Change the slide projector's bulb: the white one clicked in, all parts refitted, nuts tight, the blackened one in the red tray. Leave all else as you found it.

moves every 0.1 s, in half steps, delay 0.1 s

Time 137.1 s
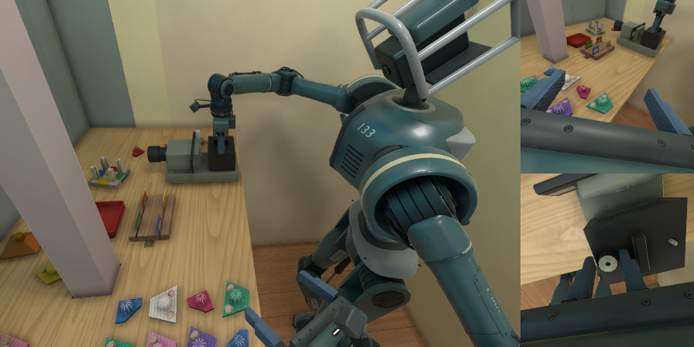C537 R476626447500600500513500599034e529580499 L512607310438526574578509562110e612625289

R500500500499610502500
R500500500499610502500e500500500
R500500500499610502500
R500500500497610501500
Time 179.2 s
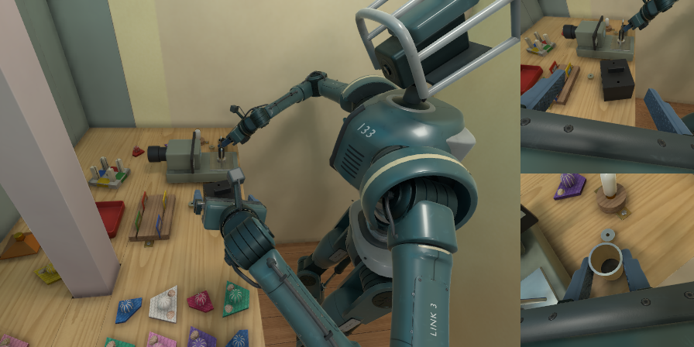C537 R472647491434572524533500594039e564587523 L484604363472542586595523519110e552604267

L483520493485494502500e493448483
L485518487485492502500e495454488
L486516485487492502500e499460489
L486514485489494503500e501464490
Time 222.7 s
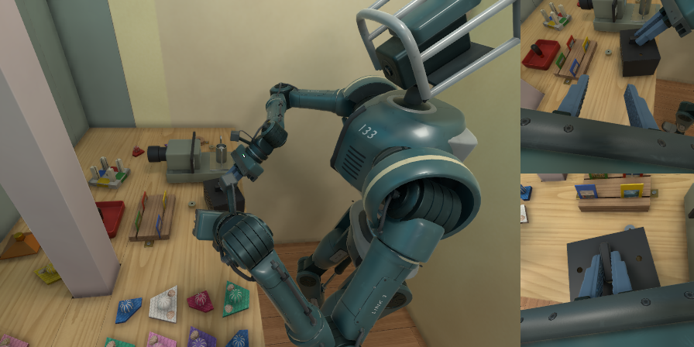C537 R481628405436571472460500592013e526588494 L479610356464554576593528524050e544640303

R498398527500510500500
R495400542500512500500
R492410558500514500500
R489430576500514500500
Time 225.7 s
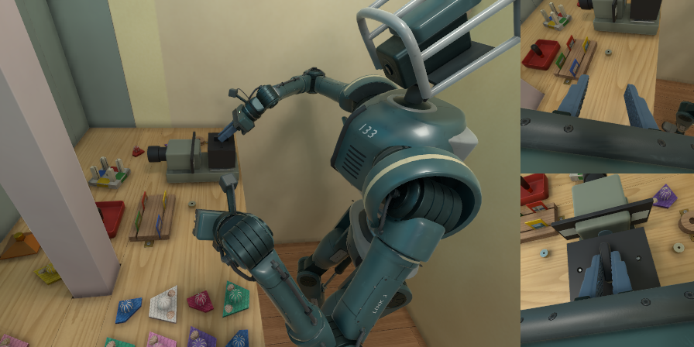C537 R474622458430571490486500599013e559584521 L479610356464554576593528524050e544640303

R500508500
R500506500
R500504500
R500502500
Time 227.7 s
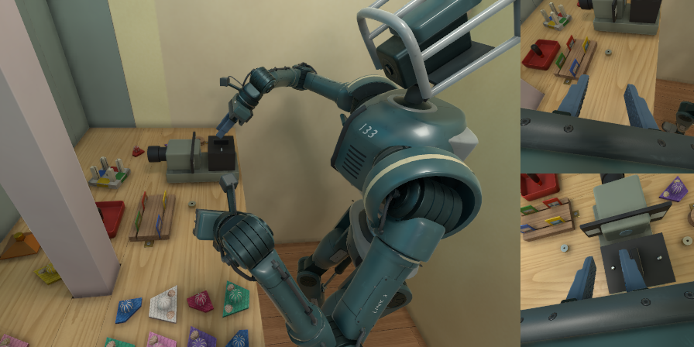C537 R472611442446584493489501599034e539578509 L479610356464554576593528524050e544640303

R458540412502504465500
R460548414502504465500
R462556419502506465500e429504392
R465564422502506465500e443512392
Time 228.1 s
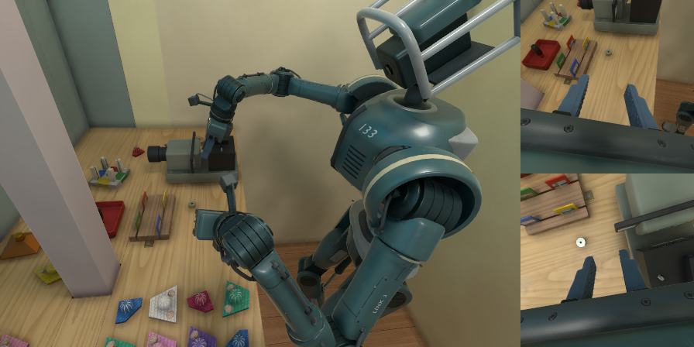C537 R463621423471596497493501600034e520579486 L479610356463554576593529524050e544640303

R467574431504504468500e454520392
R474586442503504470500 L500500500
R480590456501504475500
R486582472501502484500
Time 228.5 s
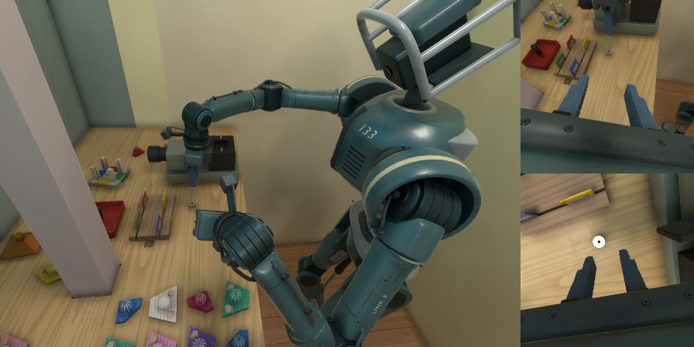C537 R457639410494600500497500600034e513584464 L479610356464554576593528524050e544640303

R493568487501502490500
R497546497502502494500
R497526501501500498500
hold
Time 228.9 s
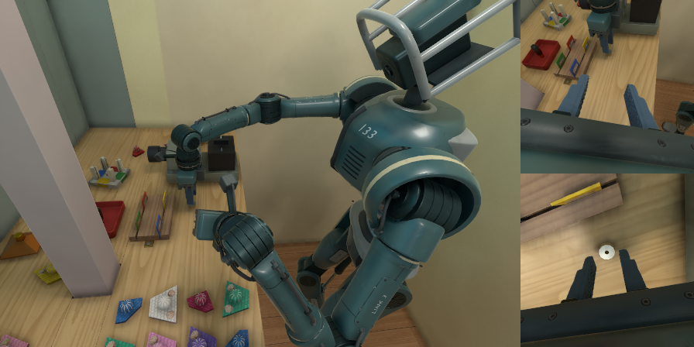C537 R456649408500600501497499600034e513590457 L479610356464554576593528524050e544640303

hold
R500500500
hold
R500504500
R500510500499500497500
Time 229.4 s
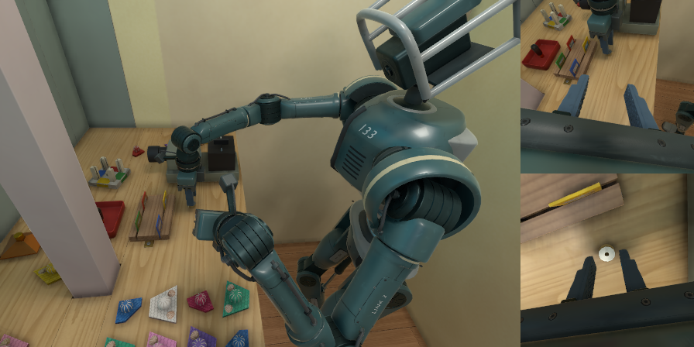C537 R456650408499600500497500600034e513590458 L479610356464554576593528524050e544640303

R502520501
R501528498
R500528500
R500520500
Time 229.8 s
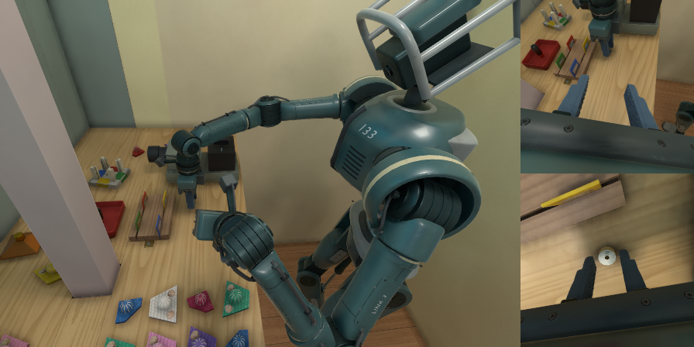C537 R457654408500600500497500600034e513592456 L479610356464554576593528524050e544640303

R500512500
hold
hold
R500500500500500500479
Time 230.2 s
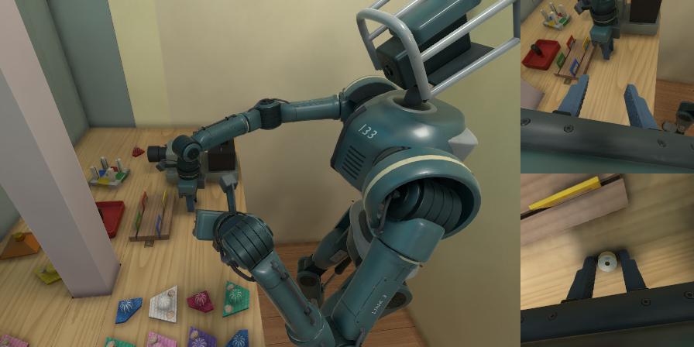C537 R457657408500600500497500600034e513593456 L479610356464554576593528524050e544640303

hold
hold
hold
hold
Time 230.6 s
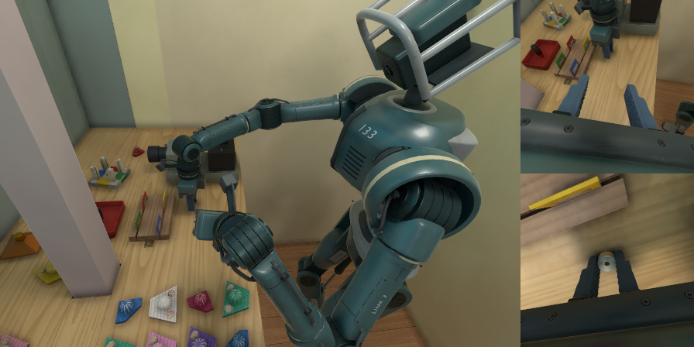C537 R457657408500600500497500600022e513593456 L479610356464554576593528524050e544640303

hold
R500490500
R500476500500498500500
R501452503500494500500
R504432508500488500500e495462517
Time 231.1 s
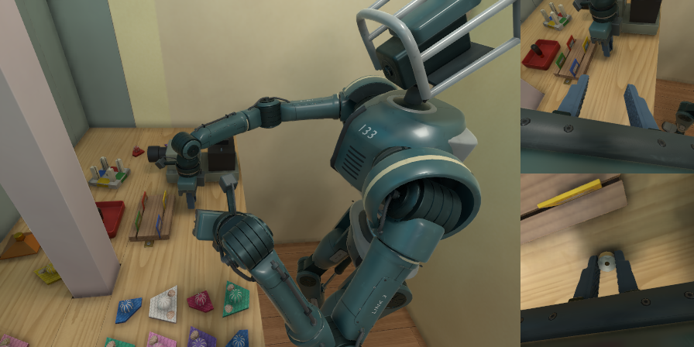C537 R457651409500600500495500600022e513591457 L479610356464554576593528524050e544640303

R508412515500482500500e499452531
R513404525501476498500e501452536
R521406540501470498500e504456547
R529416555501468498500e513460565
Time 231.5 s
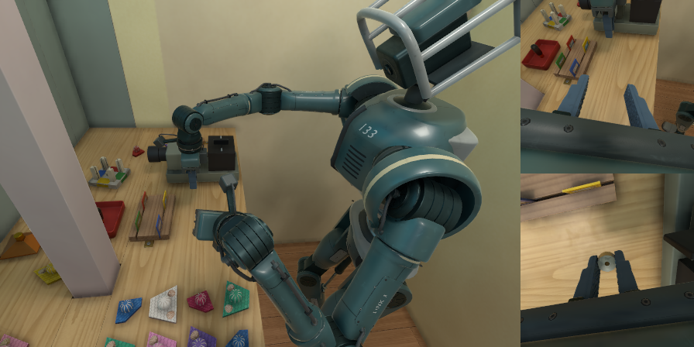C537 R459631414500600500477500597022e513581466 L479610356464554576593528524050e544640303

R536434572500468500500
R542450582501468498500
R544464589501470498500
R544472589501472498500
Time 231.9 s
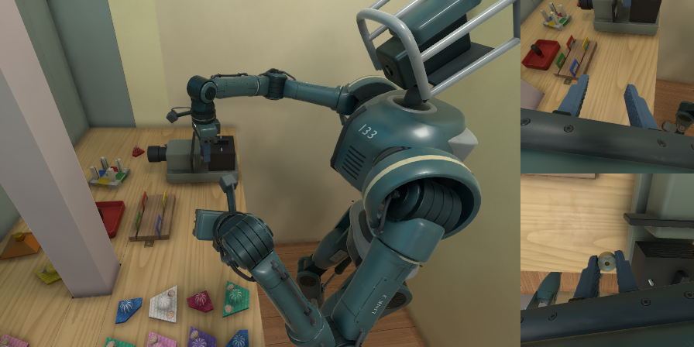C537 R468619431500600500455500589022e519576484 L479610356464554576593528524050e544640303

R542478582501478498500
R534482567501486498500
R523488547501492498500
R514494528500496500500
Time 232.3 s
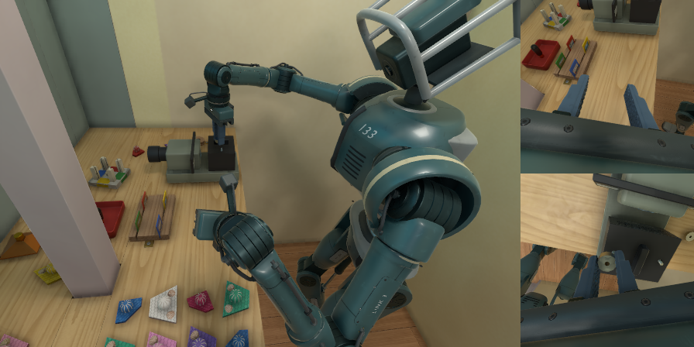C537 R475615446500600500444500583022e527576497 L479610356464554576593528524050e544640303

R507498513500498500500
hold
hold
hold
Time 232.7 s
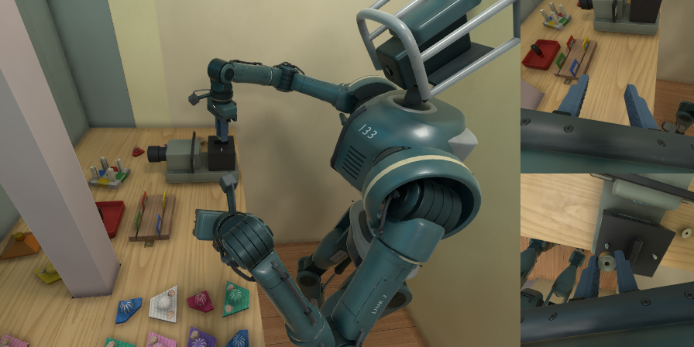C537 R476615447500600500444500583022e528576498 L479610356464554576593528524050e544640303

hold
R500502500
R498506499
R498510499
R500510500
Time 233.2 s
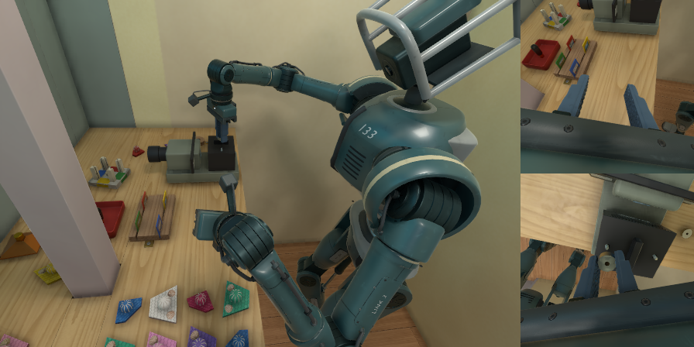C537 R476616447500600500444500583022e528576498 L479610356464554576593528524050e544640303

R500510500
R500510500
R498510499
R498510499
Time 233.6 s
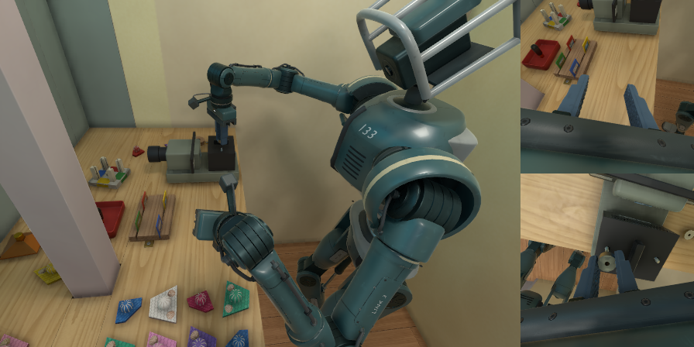C537 R476618447500600500444500583022e528578498 L479610356464554576593528524050e544640303

R500510500
R500510500e501494503
R500510500e500496500
R500510500
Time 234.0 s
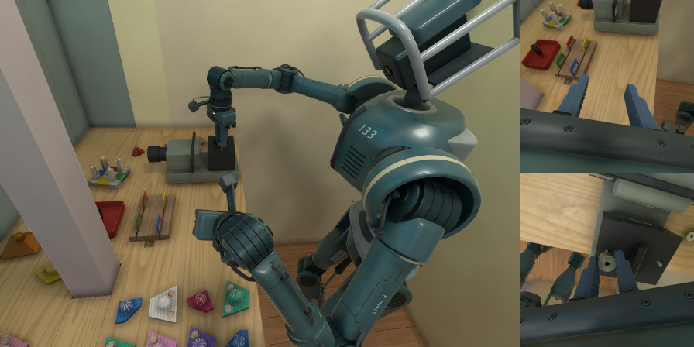C537 R476621447500600500444500583022e529577498 L479610356464554576593528524050e544640303

R501510498
R498510499
R498510499
R500510500
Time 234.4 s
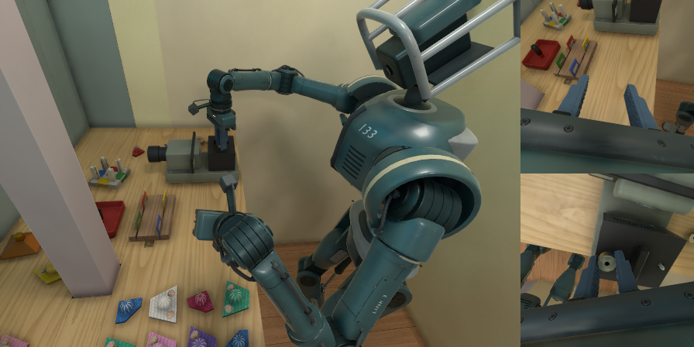C537 R476623447500600500444500583022e529579498 L479610356464554576593528524050e544640303

R500508500
R500508500
R500508500
R500500500
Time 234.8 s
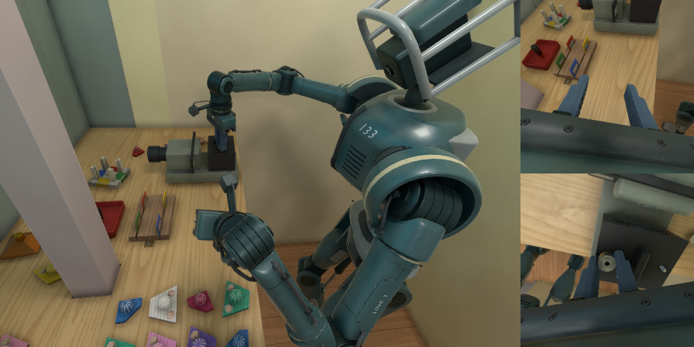C537 R476624447500600500444500583022e529579498 L480610356464554576593529524050e544640303

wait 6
R500502500
R500504500
R500506500
R500508500
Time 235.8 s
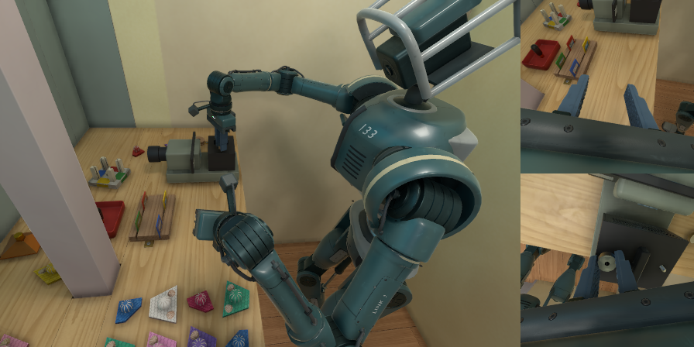C537 R476624447500600500444500583022e529579498 L480610356464554576593529524050e544640303

hold
R500506500
hold
R502506501
R501506498
R498506499
hold
R497506501
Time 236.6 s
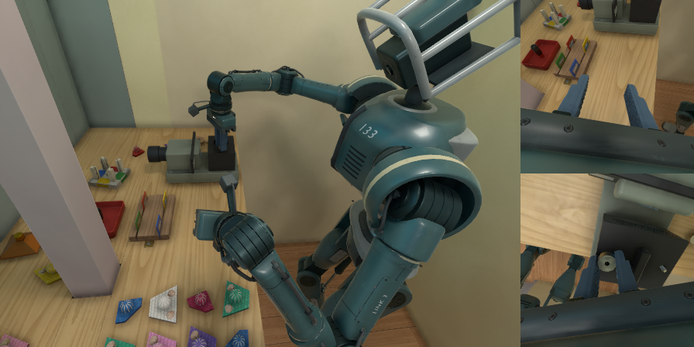C537 R476624447500600500444500583022e528579498 L480610356464554576593528524050e544640303

R499506504
R501506504
R503506505
R503506503
R504506501
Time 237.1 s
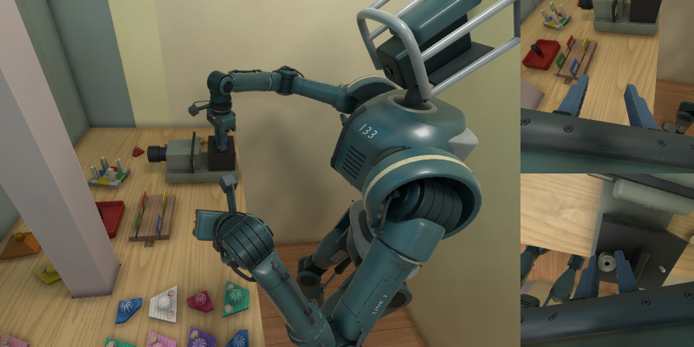C537 R476624447500600500444500583022e529579499 L479610356464554576593528524050e544640303

R504506499
R503506499
R498502499
R498502499
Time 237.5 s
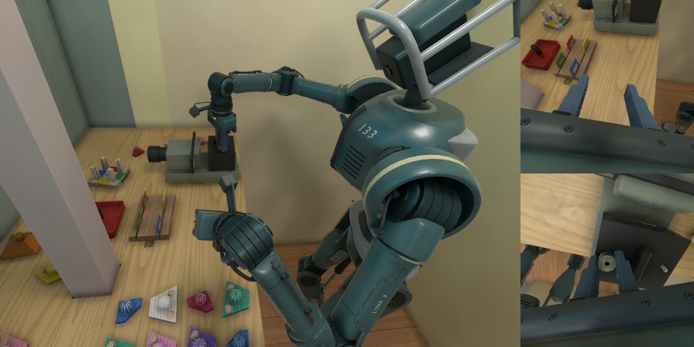C537 R476625447500600500444500583022e529580499 L479610356464554576593528524050e544640303

R500504500
R500504500
R498504499
R498506499
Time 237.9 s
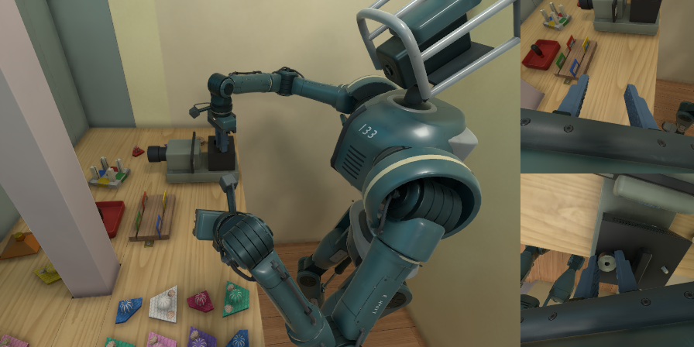C537 R476625447500600500444500583022e529580499 L480610356464554576593529524050e544640303

R500508500
hold
hold
hold
hold
R500506500
R500500500
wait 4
R500500500500546500500
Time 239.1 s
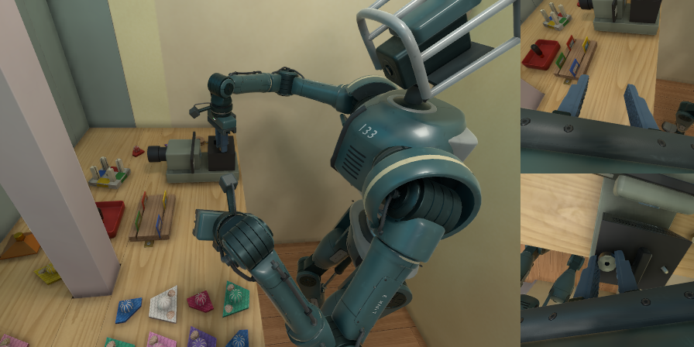C537 R476625447500600500444500583022e529580499 L479610356464554576593528524050e544640303

R498500499499592502500
R498500499499608502500
R497500501499610502500e500500500
R497500501499610504500
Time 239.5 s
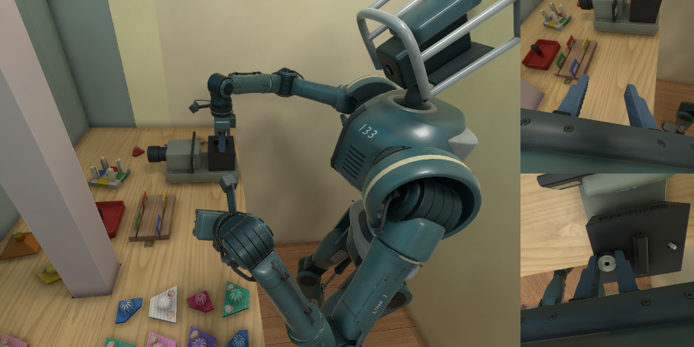C537 R476625447501600500504500600022e529581498 L479610356464554576593528524050e544640303

R499500502499610504500
R499500502499610504500
R499500502499610504500e501498503
R499500502499612504500
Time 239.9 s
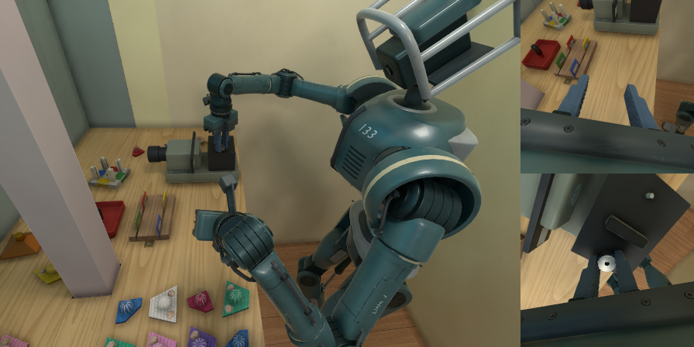C537 R476625447501600500576499565022e529581498 L479610356464554576593528524050e544640303

R499500502499612504500
R499500502501610503500
R499500502501610503500
R501500503501610504500e503502503
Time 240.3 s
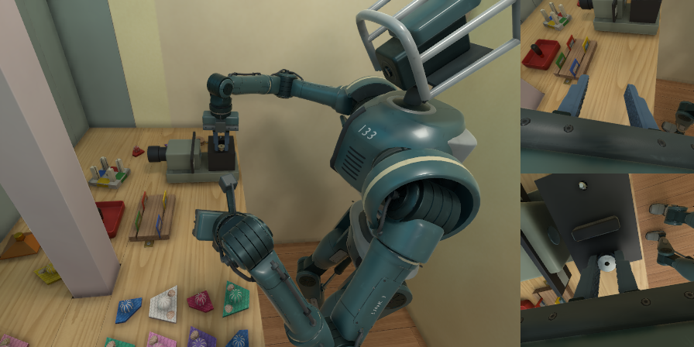C537 R476625447501600500599499487022e528583498 L479610356464554576593528524050e544640303

R501500503501610504500
R501500503501612503500
R501500503501612503500
R501500503501610503500e503502503
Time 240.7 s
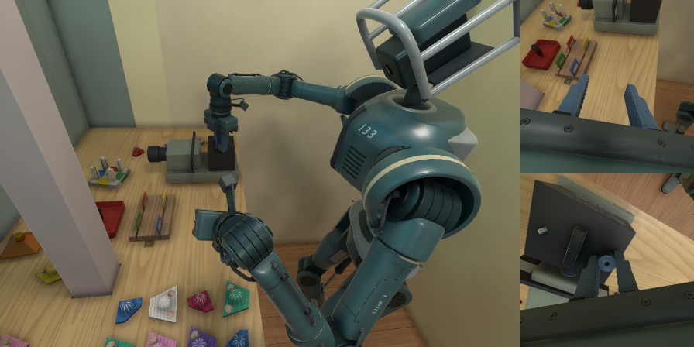C537 R476625447501600499557499418022e529584498 L479610356464554576593528524050e544640303

R501500503501610503500
R501500503501610503500
R502500501501610503500e500502500
R502500501501610503500
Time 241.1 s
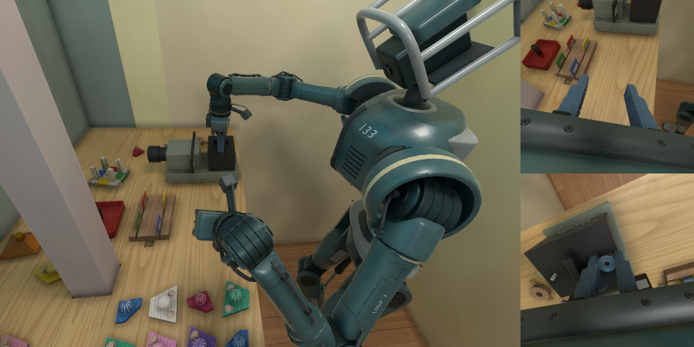C537 R476625447501600500479500402022e529584498 L479610356464554576593528524050e544640303

R502500501499610502500
R502500501499610502500
R502500501499610504500e500502500
R502500501499610504500
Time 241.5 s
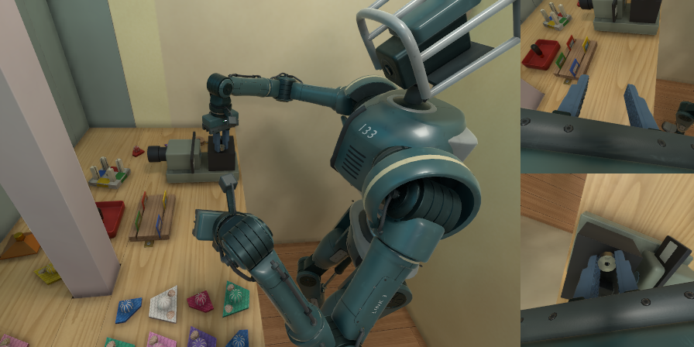C537 R476625447501600500414501450022e528585497 L479610356464554576593528524050e544640303

R502500501501610504500
R500500500501612504500
R500502500499604504512e500504500
R500500500499566504500
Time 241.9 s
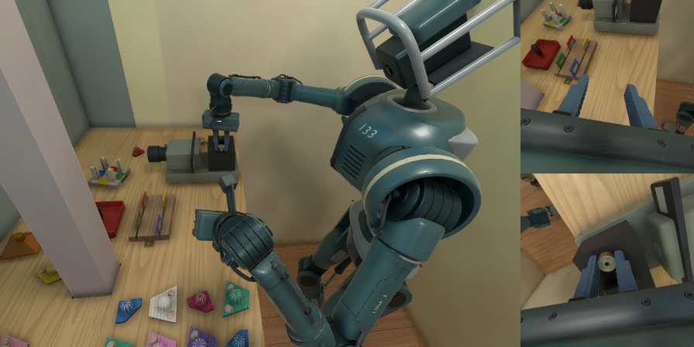C537 R476625447501600500404501529022e528587497 L479610356464554576593528524050e544640303

R500500500501518503500
R500500500502460501500
R501500498500414500500
R500500500501394498500
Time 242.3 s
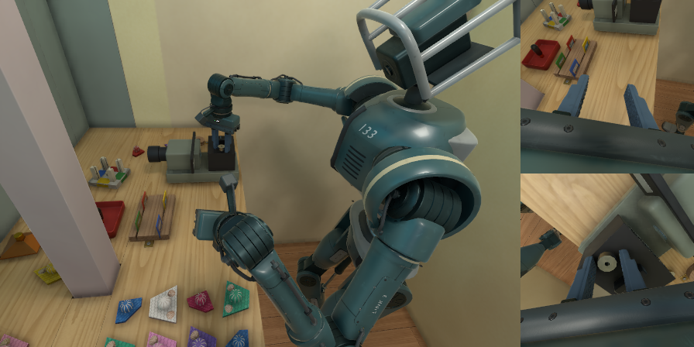C537 R476626447500600500404500527034e529587497 L479610356464554576593528524050e544640303

R500500500501390498500e501492503
R500500500501388498500
R500500500501390498500
R500500500501390498500
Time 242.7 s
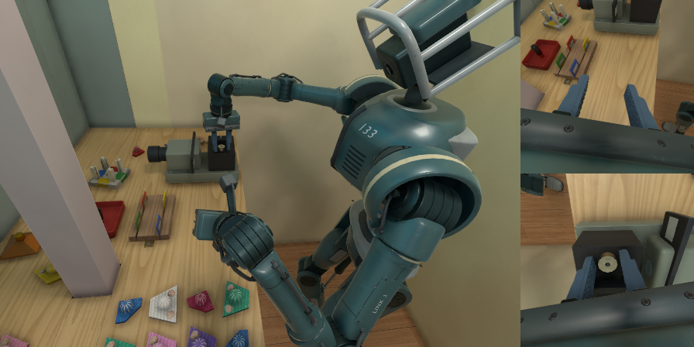C537 R476626447500600500415500447034e529585498 L479610356464554576593528524050e544640303

R500500500500390500500e499490502
R500500500500390500500
R500500500503390499500
R500500500503388499500
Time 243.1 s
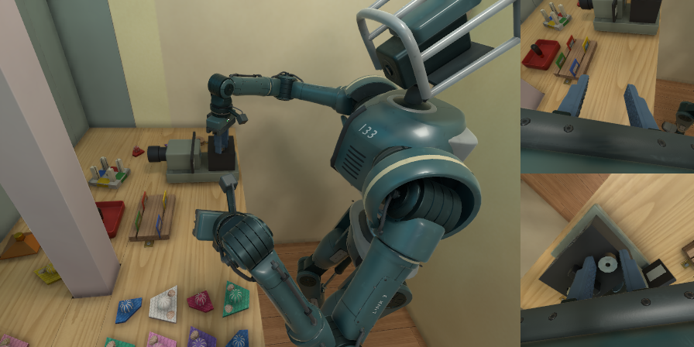C537 R476626447500600500481500402034e529584498 L479610356464554576593528524050e544640303

R500500500501388498500
R500500500501390498500e501492503
R500500500501390498500
R500500500501390498500
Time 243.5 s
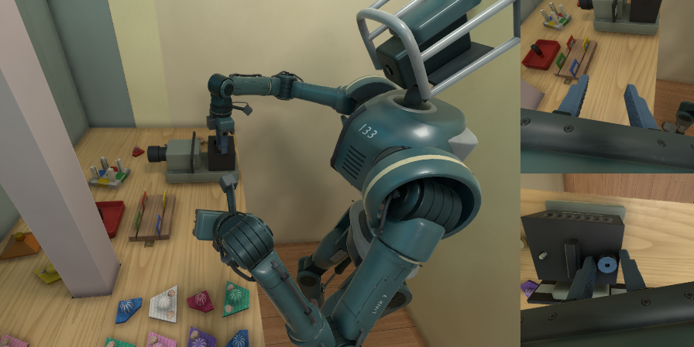C537 R476626447500600500560500420034e529583498 L479610356464554576593528524050e544640303

R500500500501390498500
R500500500503390499500
R500500500502390501500e498490499
R500500500501390498500
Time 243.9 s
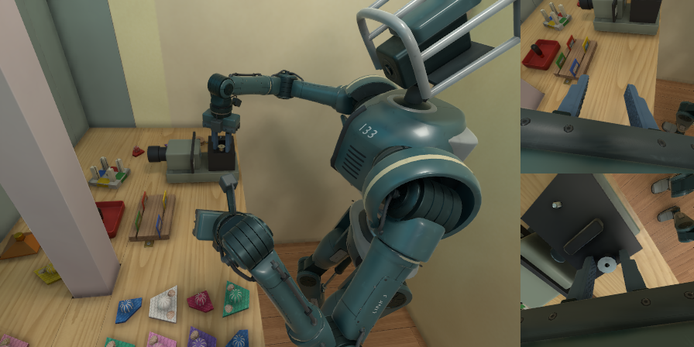C537 R476626447500600500599500490034e529582498 L479610356464554576593528524050e544640303

R500500500501390498500
R500500500501390498500
R500500500501390498500
R500500500501390498500
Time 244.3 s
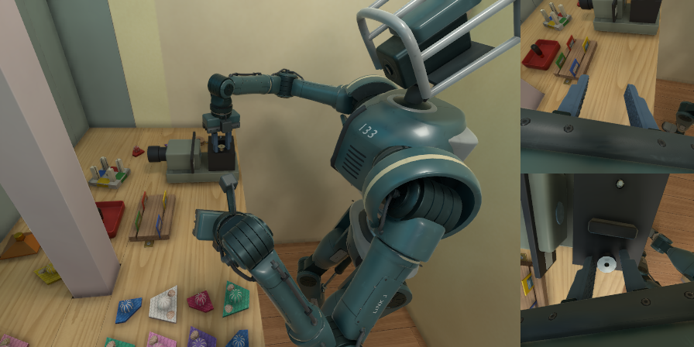C537 R476626447500600500575500566034e529582498 L479610356464554576593528524050e544640303

R500500500501390498500e501490503
R500500500501388498500
R500498500500390500500
R500500500500390500500
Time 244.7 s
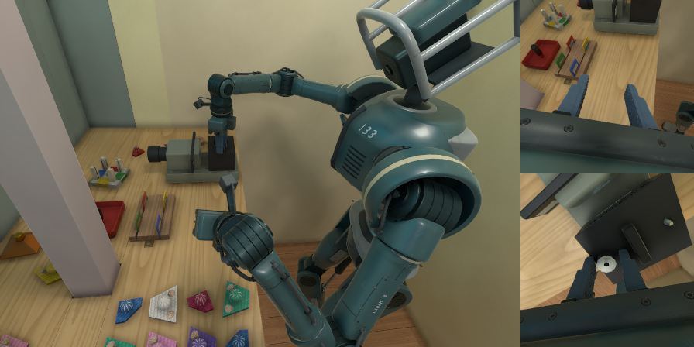C537 R476626447501600500501500600034e529580499 L479610356464554576593528524050e544640303

R499500502501396498479
R498500499501434498500
R498500499500474500500
hold
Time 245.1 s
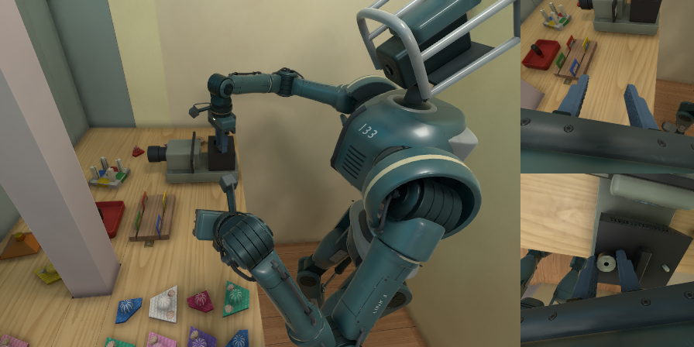C537 R476626447501600500444500583023e529581499 L479610356464554576593528524050e544640303

hold
hold
hold
R500500500499546502500
R500500500499592502500e500498500
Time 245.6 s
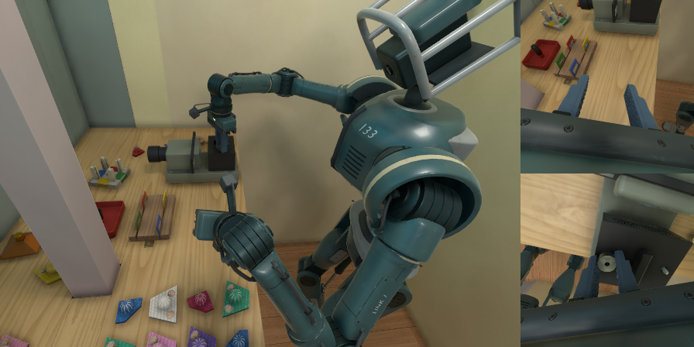C537 R476626447500600500455501589022e529581499 L479610356464554576593528524050e544640303

R500500500499610502500
R499500502501610503500
R499500502499610502500
R499500502499610502500e501498503
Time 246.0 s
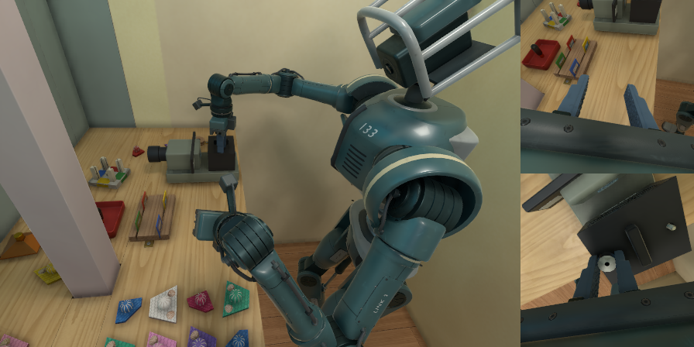C537 R476626447500600499534500594022e529582498 L479610356464554576593528524050e545640303

R499500502499610502500
R499500502499612502500
R499500502499612502500
R499500502499610502500
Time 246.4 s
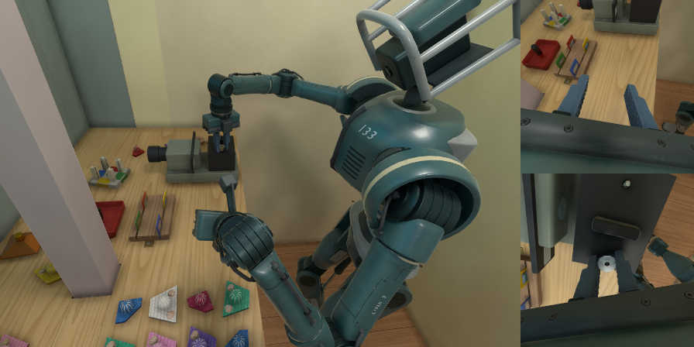C537 R476626447500600500593500538022e529582498 L479610356464554576593528524050e544640303

R499500502499610502500e503500503
R499500502499610502500
R501500503499610504500
R501500503499612504500
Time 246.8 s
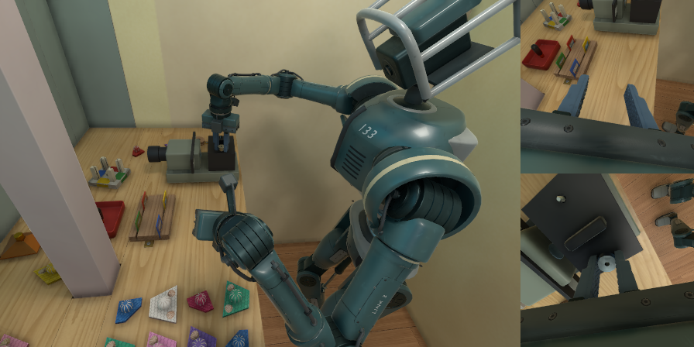C537 R476626447501600500591499458022e529583498 L479610356464554576593528524050e544640303

R501500503499612504500e505500506
R501500503499610504500
R501500503501610503500
R501500503501610503500
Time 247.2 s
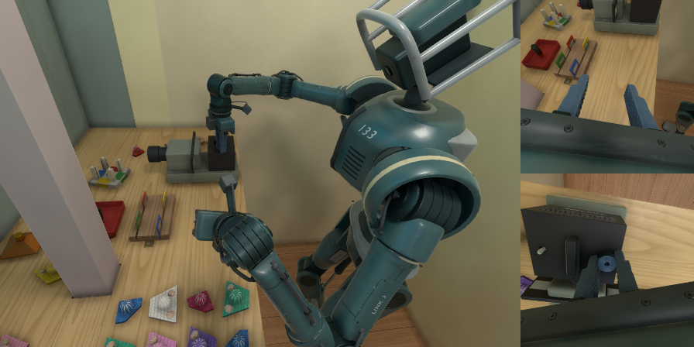C537 R476626447501600499530499405022e529583498 L479610356464554576593528524050e544640303

R501500503501610503500
R502500501501610503500e500498500
R502500501501610503500
R502500501501610503500
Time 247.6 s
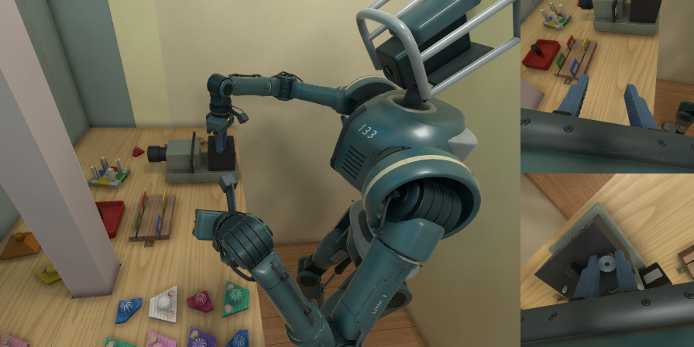C537 R476626447500600500450500413022e529584498 L479610356464554576593528524050e544640303

R502500501499612502500
R502500501499610502500
R502500501499610502500e500502500
R502500501499610502500
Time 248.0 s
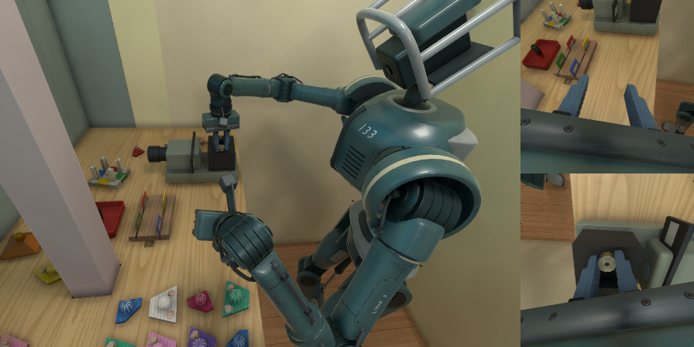C537 R476626447501600500402501479022e528586497 L479610356464554576593528524050e544640303

R500500500499610504500
R500500500499604504512
R500500500499568504500
R500500500499518502500
